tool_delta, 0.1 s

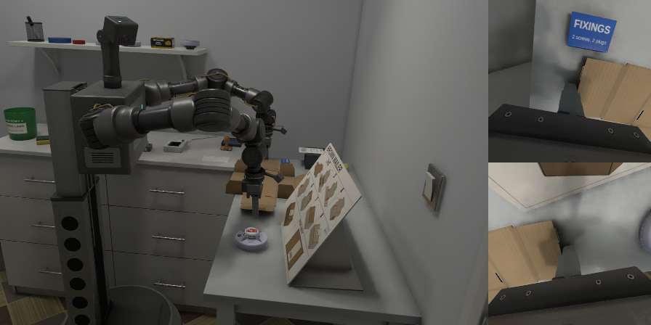R 64 608 1186, 7 100 -2, -12 -1 -99, 0. L 132 608 1744, 7 100 0, -12 1 -99, 0. Base. Camera 628, 1 34 94, 100 -4 0

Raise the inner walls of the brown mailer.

R499504506501500500501 L500496506499500500501 B500500500
